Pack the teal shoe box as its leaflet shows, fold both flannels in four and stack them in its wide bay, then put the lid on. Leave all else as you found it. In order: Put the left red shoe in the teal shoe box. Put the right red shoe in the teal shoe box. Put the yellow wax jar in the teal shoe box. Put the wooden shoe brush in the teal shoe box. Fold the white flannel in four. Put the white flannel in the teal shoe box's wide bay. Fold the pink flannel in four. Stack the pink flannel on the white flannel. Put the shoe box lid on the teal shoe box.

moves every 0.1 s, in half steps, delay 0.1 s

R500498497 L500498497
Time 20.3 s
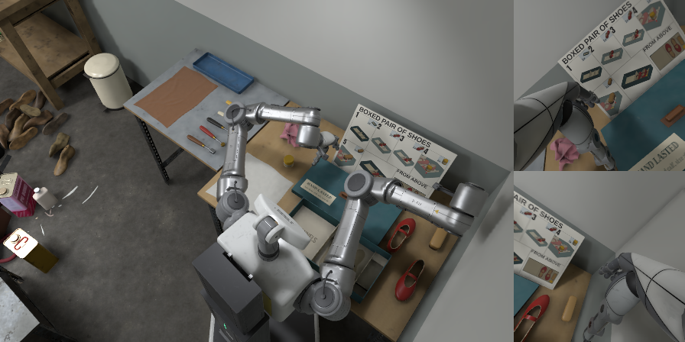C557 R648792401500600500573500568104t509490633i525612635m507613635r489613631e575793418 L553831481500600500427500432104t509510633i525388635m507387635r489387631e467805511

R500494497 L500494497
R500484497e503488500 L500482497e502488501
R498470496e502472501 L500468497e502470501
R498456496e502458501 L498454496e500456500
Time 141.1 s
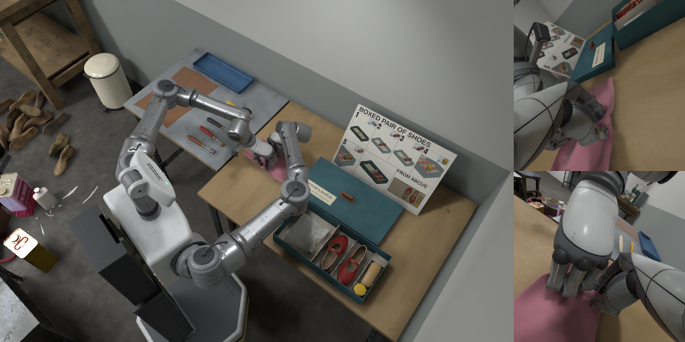C557 R503869513497600496423500564006t516537635i525559636m507561635r489559631e517802416 L491869498502600505403501523013t516463634i525430635m507437635r489441631e391794536

Rt501507499i500493499m500495500r500495500 Lt501497500i500505500m500505500r500505500
Rt501507499m500495500r500495500 Lt501495500i500505500m500505500r500506500
Rt500502499i499495498m500495500r500495500 Lt501494500i500506500m500506500r500505500
Ri499497499m500495500 Li500501500m499506500
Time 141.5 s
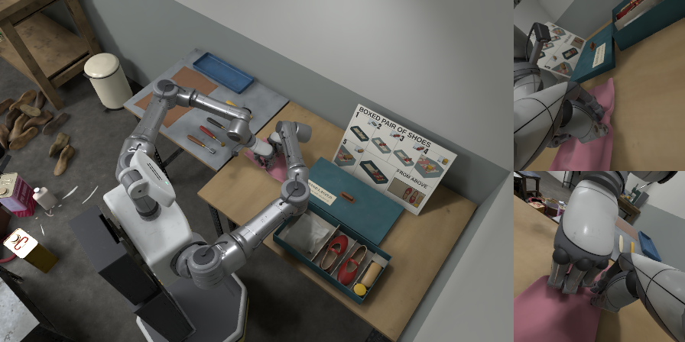C557 R503869513497600496423500564000t517539635i526555636m507556635r489553631e517801416 L491869498502600505403501523006t517460635i525434636m507441636r488447632e391794536

Rt501509497i498494498m500499499 Lt501494499m499507499
Rt503521493i497488496m499497498 Lt501493499i500499499m500503498
Rt504532487i495483492m499494496 Lt501493499
Rt504535484i494481491m499492496 Lt501493498i500504499m500505498r500498500
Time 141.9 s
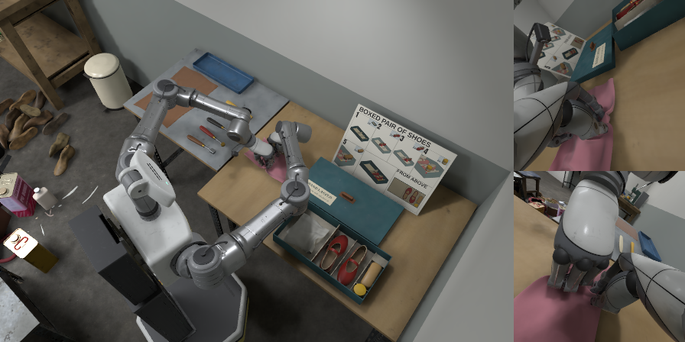C557 R503869513497600496423500564000t517540635i526554636m506556635r489551631e517802416 L491869498502600505403500523004t517457635i525433635m507442636r488448632e391794536

Rt504534485 L498508496t502482493i499511497m499509497
Rt504534485 Lt503472487i498517495m499512495
Rt504533485 Lt504469485i498516494m499513494
Rt504533485 Lt504470485
Rt504533485 Lt504470485i497515494
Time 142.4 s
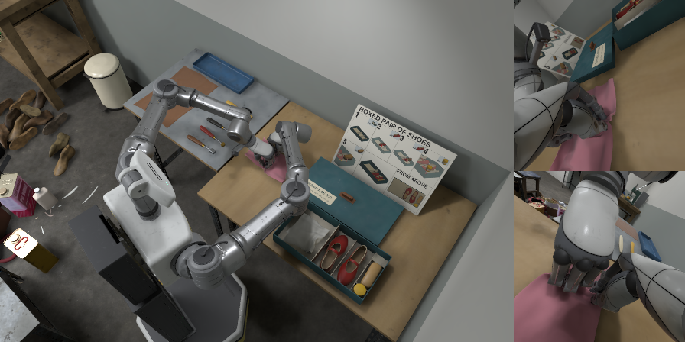C557 R503869513497600496423500564000t517541635i526555636m506556635r489551631e517802416 L491869498502600505403501523000t518454634i525438635m507442637r488446632e391794536

Rt504533485 Lt504470485m498514494r500501500
Rt504533485 Lt504470485
Rt504533485 Lt503470485
Rt504533485 Lt503471485
Rt504533485 L497506498t503471485
R502488497t504533485 L497488498t503471485
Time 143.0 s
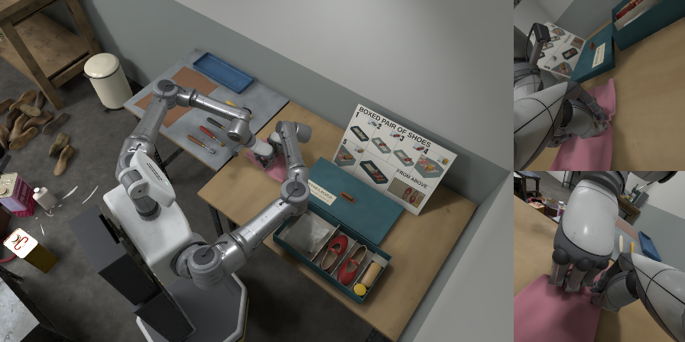C557 R503869513497600496423500564000t517541635i526555636m506556635r489551631e517802416 L491869497502600505403500523000t518453634i524438635m505443637r488447632e391794536

R502466497t504533485 L497466498t503471485e499476502
R501446496t504532485 L498444496t503472486
R499430494t504532485 L499430494t503472486e508430496
R498414496t504532485 L498420493t503472486m501512493e514384488
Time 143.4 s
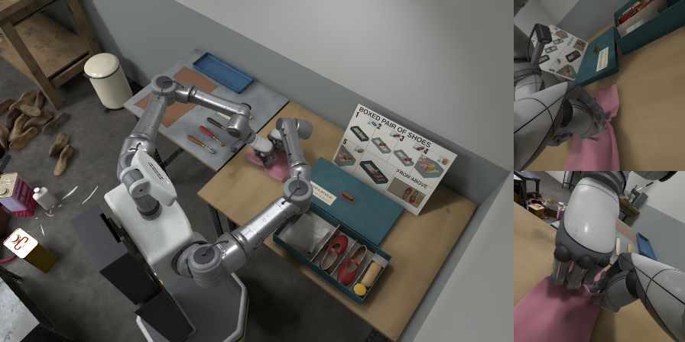C557 R503860513497600496423500564000t517542635i526555636m506556635r489551631e519796415 L491860498501600505403500523000t518453634i524438635m505444637r488447632e391785536

R500404497t504532485 L498434499t503472486e508412489
R500428497t504532485 L498468499500498500500t503472486e501470496
R500468497t504532485 L497496500t503472486e503502500
Rt504532485 Lt503472486e502508501
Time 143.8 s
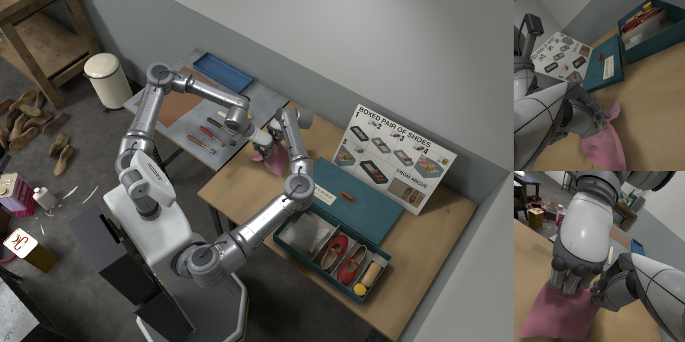C557 R503847513497600496423500564000t517542635i526555636m506556635r489551631e520789414 L490851498502600505403501522000t518452634i524438635m507443637r488447632e391772535

Rt504532485 Lt503472486
Rt504532485 Lt503472486
Rt504532485 Lt503472486
Rt504532485 Lt503472486
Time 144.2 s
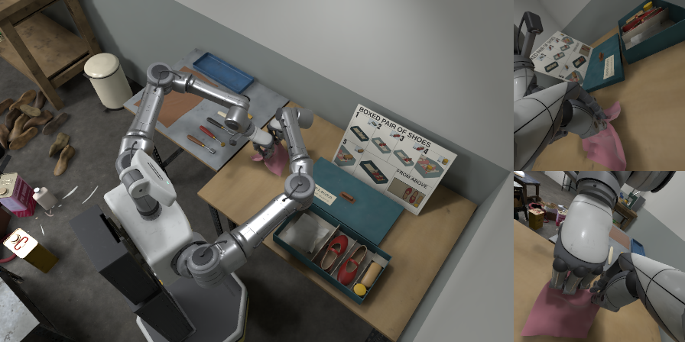C557 R503847513497600496423500564000t517542635i526555636m506556635r489551631e520789414 L491851498502600505403500522000t518452634i524438635m507443637r488447632e391772535

Rt504532485 L498502496t503472486
Rt504532485 Lt503472486
Rt504532485 Lt503472486
Rt504532485 Lt503472486
Rt504532485 Lt503472486
Rt504532485 Lt503472486
Rt504532485 Lt503472486
Rt504532485 Lt503472486
Rt504532485 Lt503472486
Rt504532485 Lt503472486
Rt504532485 Lt503472486
Rt504532485 Lt503472486
Rt504532485 Lt503472486
Rt504532485 Lt503472486
Rt504532485 Lt503472486
Rt504532485 Lt503472486
Rt504532485 Lt503472486
Rt504532485 Lt503472486
Rt504532485 Lt503472486
Rt504532485 Lt503472486
Rt504532485 Lt503472486
Rt504532485 Lt503472486
Rt504532485 Lt503472486
R502484494t504532485 L499490492500498500500t503472486
R501464486t504532485 L498464483502492501500t503472486
R501446476t504532485 L497438473502488501500t503472486
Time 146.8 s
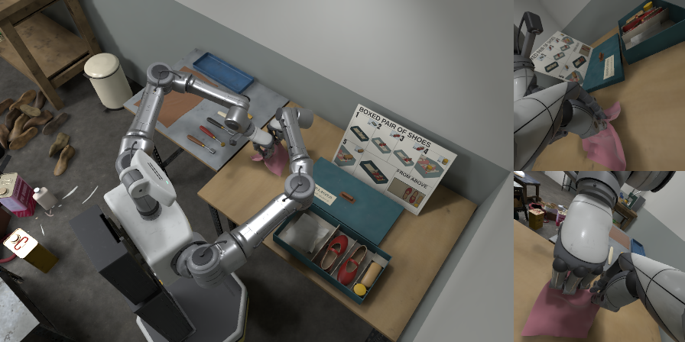C557 R503845512497600496423500564000t517542635i526555636m506556635r489551631e521787413 L491849498502600505402501521000t518452634i524438635m507443637r488447632e391770534

R499438467t504532485e516464475 L498426466500486500500t503472486
R499442452t504532485 L499430452499488502500t503472486
R498454432t504532485 L500446430t503472486
R501474411t504532485 L501468408t503472486
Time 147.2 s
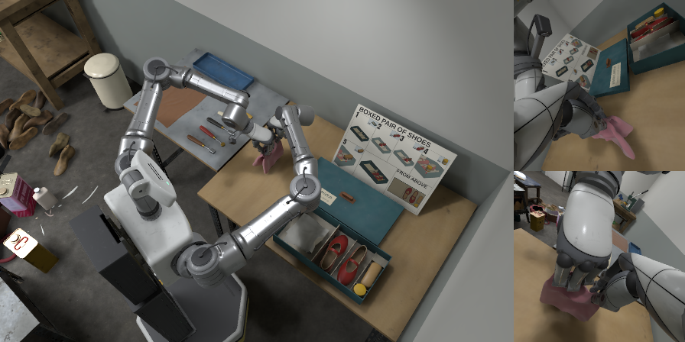C557 R503834504497600496423500564000t517542635i526555636m506556635r489551631e528780403 L490835489501600505401500513000t518452634i524438635m507443637r488447632e394761531

R502494397500500503500t504532485 L499492397500504500500t503472486e559476477
R501504391t504532485 L498504392500508500500t503472486
R498508392t504532485e536492405 L497510390500510500500t503472486
R499510394t504532485 L496510395500510500500t503472486
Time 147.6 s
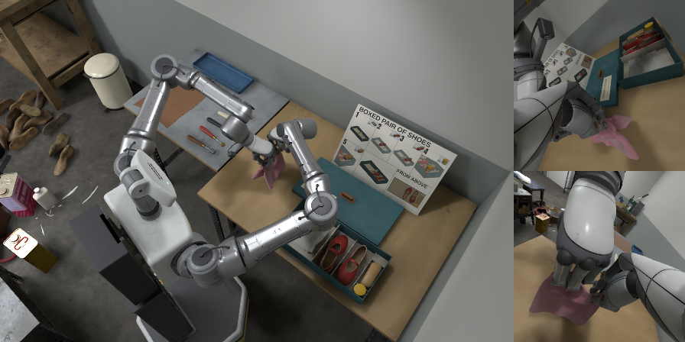C557 R503833483497600497423499564000t517542635i526555636m506556635r489551631e538777382 L491834468501600505401500516000t518452634i524438635m507443637r488447632e408757526

R498510399t504532485 L497512400500510500500t503472486
R499512404t504532485 L496512405500508500500t503472486
R499512407t504532485 L498512406499508502500t503472486
R498510416t504532485 L498510416499508502500t503472486
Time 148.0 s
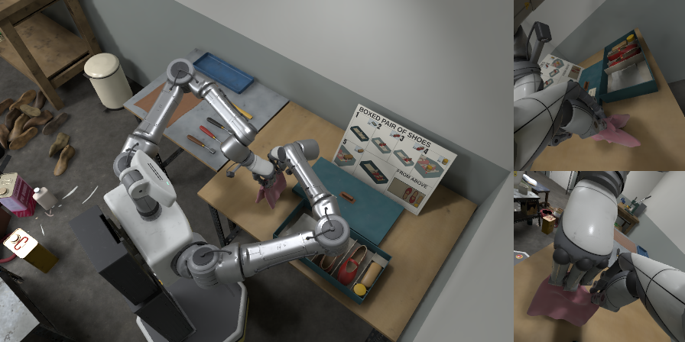C557 R504836463497600497423499564000t517542635i526555636m506556635r489551631e542777362 L491836447501600506403500523000t518452634i524438635m507443637r488447632e424757518

R498508436t504532485e503498445 L498510436500506500500t503472486
R497504460t504532485 L495506459t503472486
R498500483t504532485 Lt503472486
Rt504532485 Lt503472486
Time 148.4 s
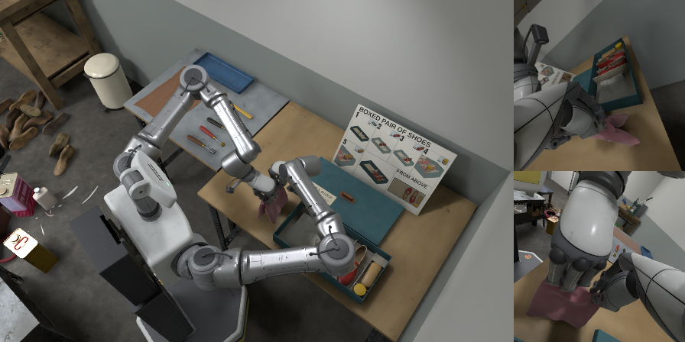C557 R504838451496600497423499564000t517542635i526555636m506556635r489551631e543777354 L491838435501600506403499526000t518452634i524438635m507443637r488447632e431758513

R497498500t504532485 L496498502t503472486
Rt504532485 Lt503472486
Rt504532485 L497498498t503472486
Rt504532485 Lt503472486
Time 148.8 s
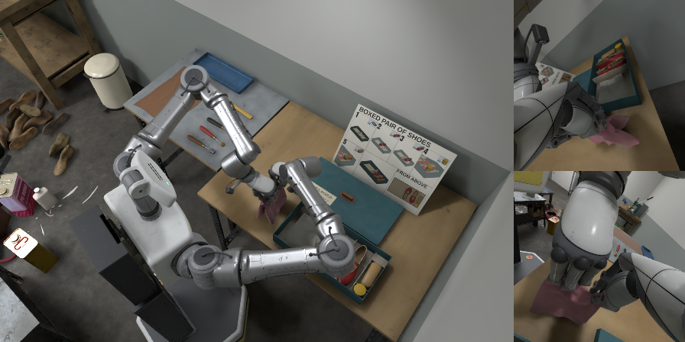C557 R504838450496600497423499564000t517542635i526555636m506556635r489551631e543777353 L491838435501600505403500526000t518452634i524438635m507443637r488447632e431758513

Rt504532485 Lt503472486
Rt504532485 Lt503472486
Rt504532485 Lt503472486
Rt504532485 Lt503472486
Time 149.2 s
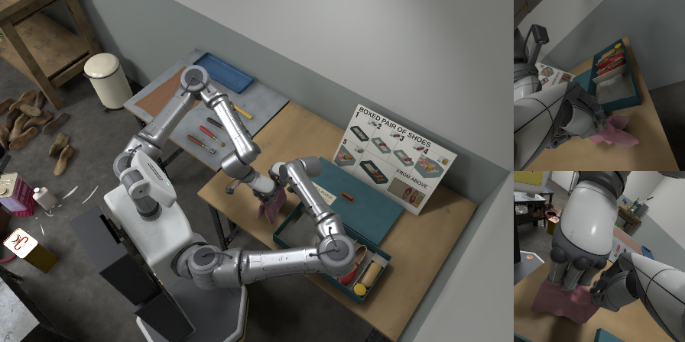C557 R504838450496600496423499564000t517542635i526555636m506556635r489551631e543777353 L491838435501600505403500526000t518452634i524438635m507443637r488447632e431758513

Rt504532485 Lt503472486
Rt504532485 Lt503472486
Rt504532485 Lt503472486
Rt504532485 Lt503472486
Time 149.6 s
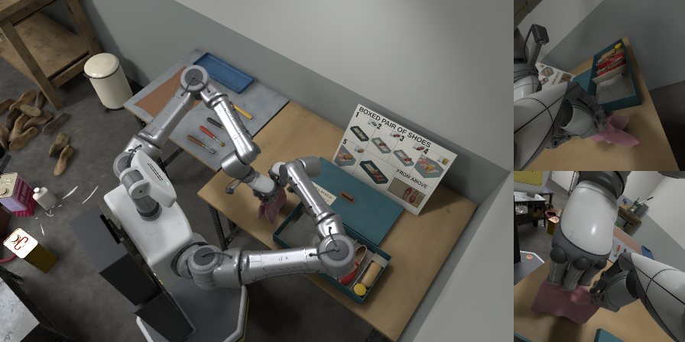C557 R504838450496600496423499564000t517542635i526555636m506556635r489551631e543777353 L491838435501600505403500526000t518452634i524438635m507443637r488447632e431758513

Rt504532485 Lt503472486
Rt504532485 Lt503472486
Rt504532485 Lt503472486
Rt504532485 Lt503472486
Rt504532485 Lt503472486
Rt504532485 Lt503472486
Rt504532485 Lt503472486
Rt504532485 Lt503472486
R504506495t504532485 L504508495t503472486
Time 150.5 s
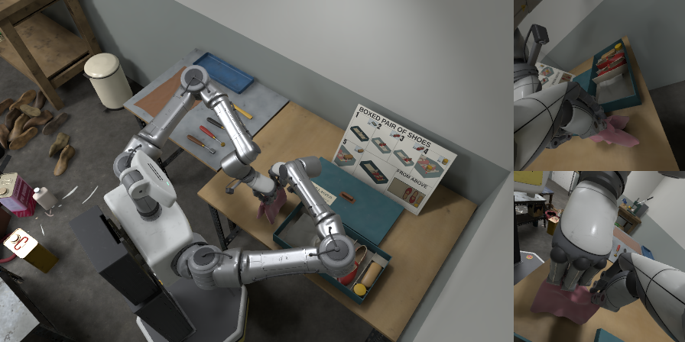C557 R504838450496600496423499564000t517542635i526555636m506556635r489551631e543777353 L491838435501600505403500526000t518452634i524438635m507443637r488447632e431758513

R518526483500498500500t504532485 L518526483498502496500t503472486
R533540469498498499500t504532485 L533538469498502493500t503472486
R547540460t504532485 L543538459499500492500t503472486
R555530453t504532485e499514457 L551530451499500492500t503472486
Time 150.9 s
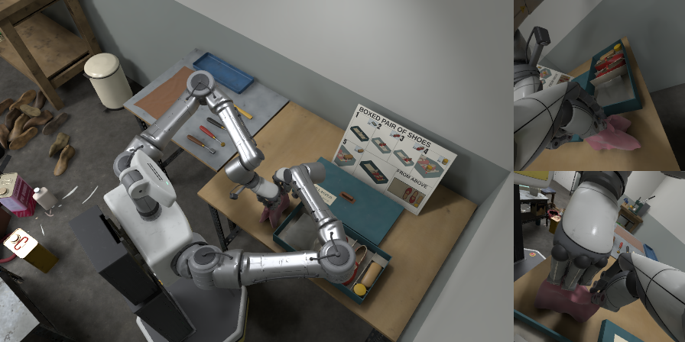C557 R511845445497600496422500563000t517542635i526555636m506556635r489551631e543781348 L498845429505600504404503527000t518452634i524438635m507443637r488447632e439764509

R557516447t504532485e498508456 L557518447t503472486
R557510447t504532485e497508458 L557512447t503472486
R557514450t504532485e496510462 L555514449499500494500t503472486
R555524453t504532485e495512466 L553522452498500493500t503472486
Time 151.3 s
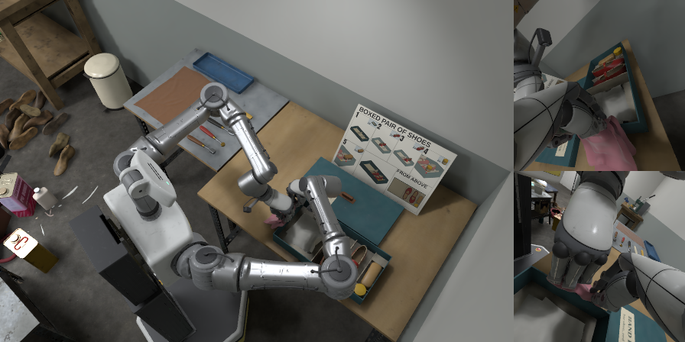C557 R524849434496600496422500563000t517542635i526555636m506556635r489551631e543782337 L511849418507600504404506527000t518452634i524438635m507443637r488447632e450769498

R551530455t504532485e496514475 L551530455497500490500t503472486
R547534457t504532485 L547534457496502489500t503472486
R545532459t504532485 L544534458496502489500t503472486
R544526461t504532485 L543528459t503472486
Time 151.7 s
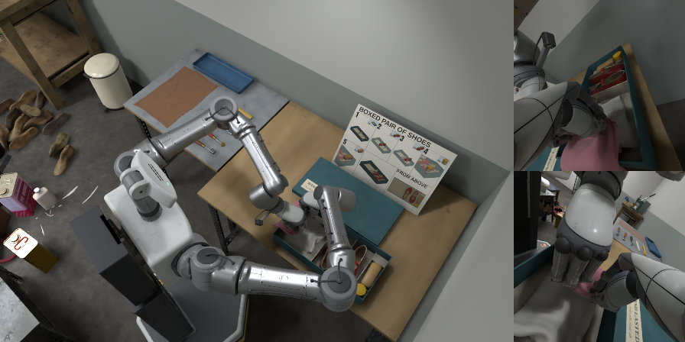C557 R534855426496600496422500563000t517542635i526555636m506556635r489551631e542784332 L521855410512599502404511527000t518452634i524438635m507443637r488447632e456775492

R544512461t504532485 L545514459499500494500t503472486
R543506462t504532485 L544506461t503472486
R537510467t504532485e499502494 L536508465t503472486
R524518478t504532485 L525518476498500496500t503472486
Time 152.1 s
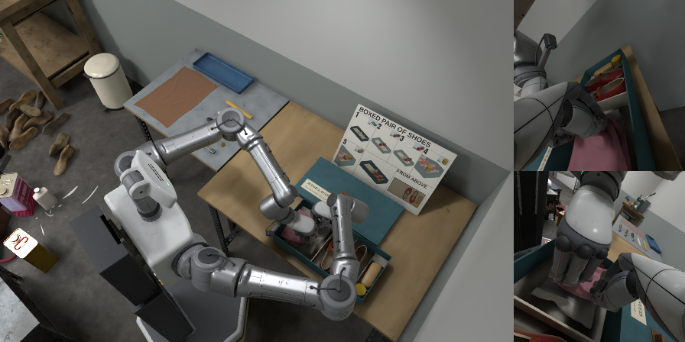C557 R545859417496600496422500563000t517543635i526555636m506556635r489551631e541787326 L532859401514599502405513528000t518452634i524438635m507443637r488447632e463781480

R508526493t504532485 L508528493t503472486
R496526502t504532485 L496526502499500494500t503472486
Rt504532485 L493514502t503472486
Rt504532485 Lt503472486
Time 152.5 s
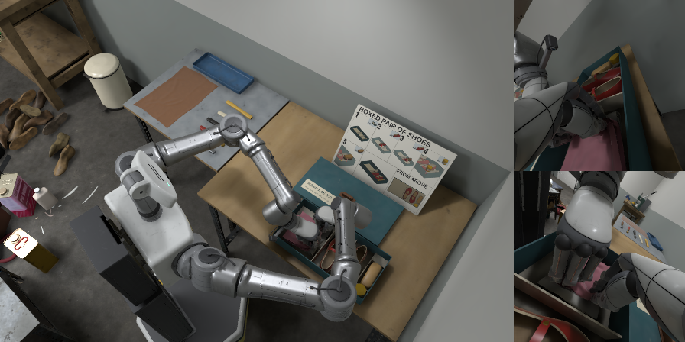C557 R546864416496600496422500563000t517543635i526555636m506556635r489551631e541789327 L533864401517599501405516528000t518452634i524438635m507443637r488447632e463785479

Rt504532485 Lt503472486
Rt504532485 Lt503472486
R497500500t504532485 Lt503472486
Rt504532485 Lt503472486
R496500502t504532485 L495498504t503472486
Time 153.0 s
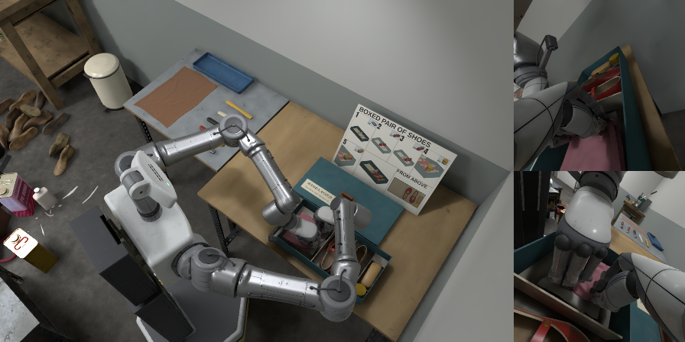C557 R546864416497600496422500563000t517543635i526555636m506556635r489551631e541789327 L533864400517599501405516528000t518452634i524438635m507443637r488447632e463785479

R496498505t504532485 Lt503472486
Rt504532485 Lt503472486
R497498500t504532485 Lt503472486
Rt504532485 Lt503472486
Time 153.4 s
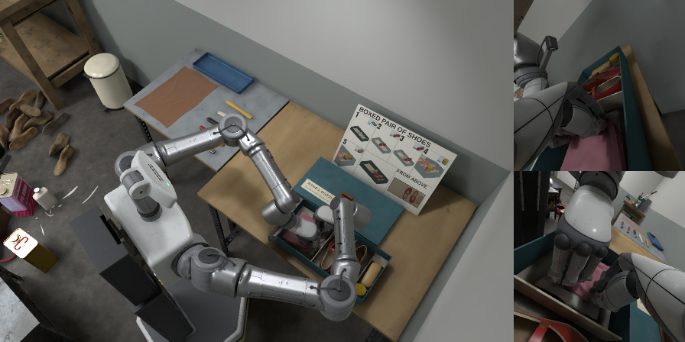C557 R546864416497600496422500563000t517543635i526555636m506556635r489551631e541789327 L533864401517599501405516528000t518452634i524438635m507443637r488447632e463785480

Rt504532485 Lt503472486
Rt504532485 Lt503472486
Rt503528487i495483492m500494496r500503500 Lt502476488i499513494m499510494r500498500
Rt500510495i498502500m500505499r500508500 Lt500493496i500503498m500500497r500492500
R497496500t498489499i501514500m500518500r500519501 L497496500t497513500i500492500m500488498r500479502
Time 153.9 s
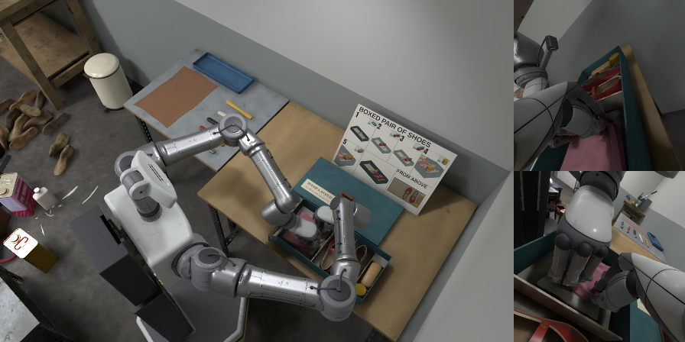C557 R546864416497600496422500563000t517543634i520558637m506556634r489554631e541789327 L533864401517599501405516528000t518452633i525438635m506442637r488445632e463785480

R497494500t497480500i503518500m500517501r500521500 Lt497520501i500489501m500488499r500484500
R497494500t496476501i502518499m500515501r500515500 L497494500t496523501i500488501m500485499r500492499
Rt498488501i501511499m500508501r500509499 Lt498512501i500494501m500492500r500495498
R497494500i501504499r500505500 L497494500t499503500i500499500
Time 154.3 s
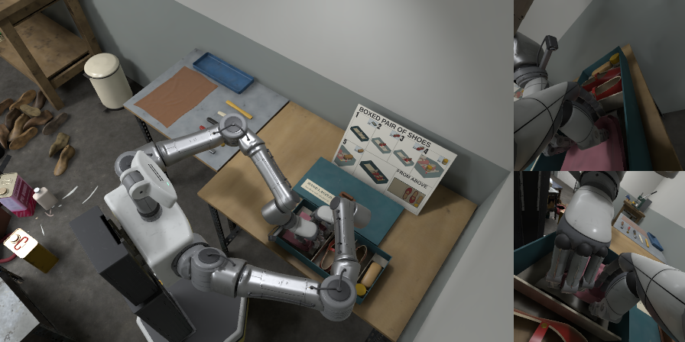C557 R546864416497600496422500563038t514523634i525577636m506576635r489575631e541789327 L533864401517599501405516528031t515473634i525426635m506426635r488429631e463785480

R497488500t500501500 L497490500
R497474500 L494474501
R497452500 L493452502m500501500
R506432499 L481434508
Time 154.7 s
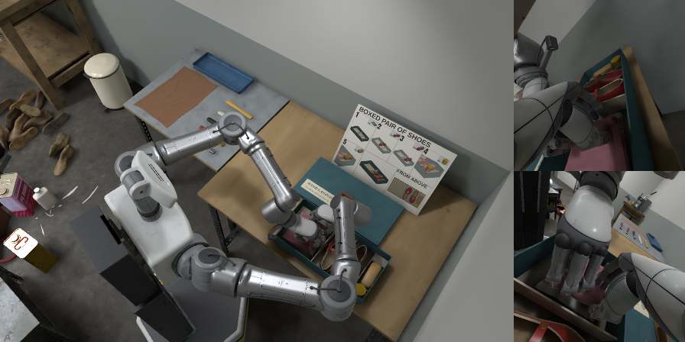C557 R546860416497600496422500563038t514523634i525578635m506578636r489578631e541787327 L533860401517599501405516528031t515473634i525426635m506426635r488425631e463783480

R521422496 L461422519
R533430502e502472517 L446426539499496502500
R539444521 L437442568499492504500
R540466540501500498500 L432462592500488507500
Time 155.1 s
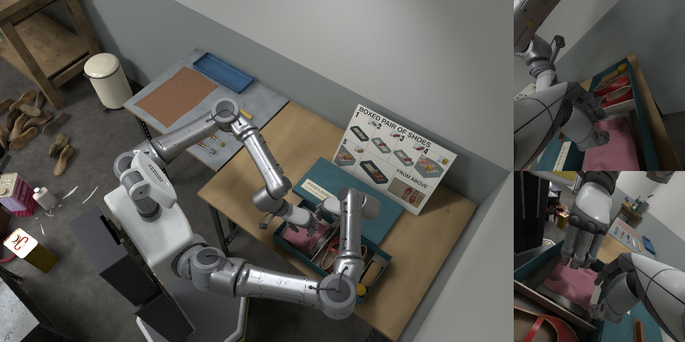C557 R551845417497600496423500563038t514524634i525578635m506578636r489578631e540781326 L524845407517599501405516526030t515472634i525426635m506427635r488425631e458772487

R537484550 L435478604498484509500
R537494555 L439488609500484510500
R535498556501500498500 L438492611500484510500
R534502555502500497500 L438496611500482510500
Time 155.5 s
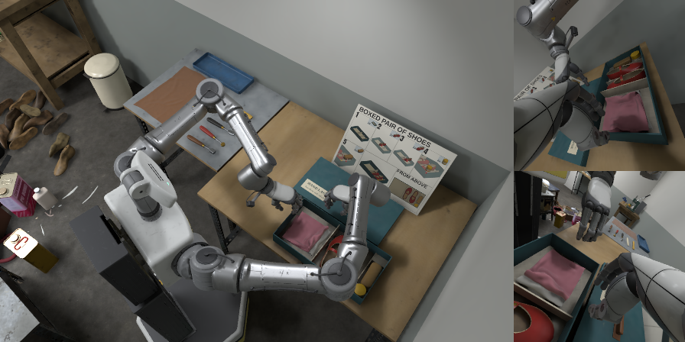C557 R561842429497600497422499563038t514524634i525578635m506578636r489578631e543783342 L509840432511599501402511514030t515472634i525426635m506427635r488425631e440764508

R535504556e506512579 L438500611500482510500
R535508556501500496500e500512580 L438504611498484509500
R534512558504500495500e498518580 L438508611498484509500
R532516554e494520582 L441510606498484509500
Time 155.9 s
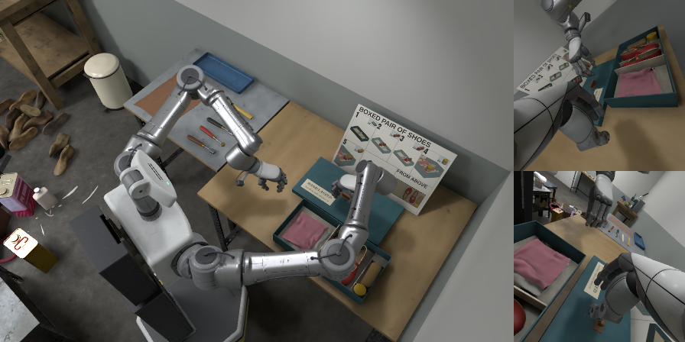C557 R569844442498600498422499563038t514524634i525578635m506578636r489578631e544786358 L495841455505600501400505501030t515472634i525426635m506427635r488425631e420763522

R531514548 L446508597498484509500
R526512539501502496500 L455508581500486507500
R516508529 L467506558501490506500e450498520
R508504516 L479502532e469494512
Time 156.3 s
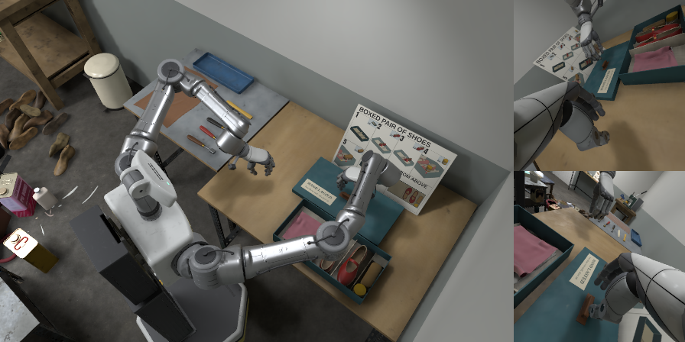C557 R575847451499600499423500564038t514524634i525578635m506578636r489578631e542789372 L486843472501600500400501491030t515472634i525426635m506427635r488425631e403763530

L490500513
hold
hold
hold
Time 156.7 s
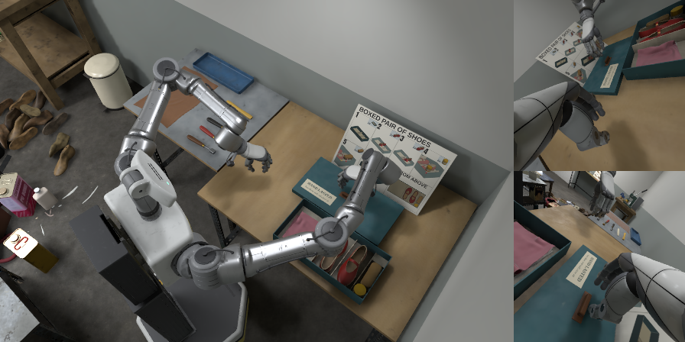C557 R575848452500600499423500564038t514524634i525578635m506578636r489578631e541789373 L485843474500600500400500491030t515472634i525426635m506427635r488425631e402762530

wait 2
R497496498 L500498497
hold
R497496498
hold
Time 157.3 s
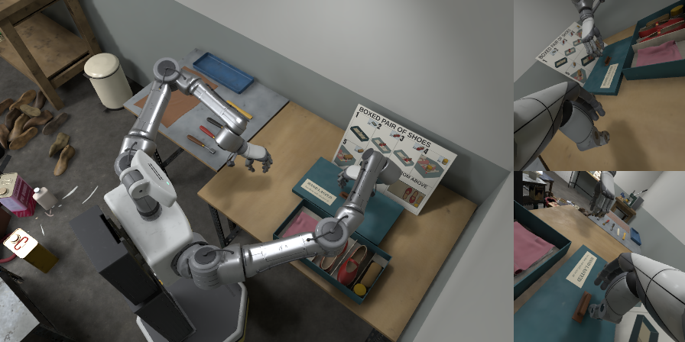C557 R575847452500600499423500564038t514524634i525578635m506578636r489578631e541789373 L485843474500600501400500491030t515472634i525426635m506427635r488425631e402762530

hold
R497504498t499497500i500503500m500504500r500504500
R498510499t499493500i500507500m500507500r500507500
R497514500t498490500i500510500m500510500r500510500
R496512502t498489500i500511500m500510500r500511500
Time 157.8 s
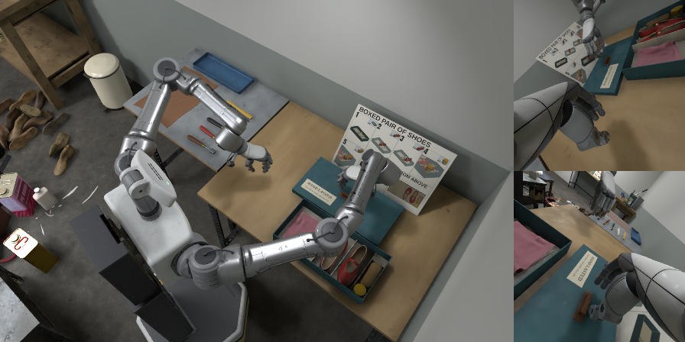C557 R575849452500600499423500564047t513519634i525583635m506583636r489583631e541790373 L485843474500600501400500491030t515472634i525426635m506427635r488425631e402762530

R497512500i500507500
R497512500
R496514499
R496514499
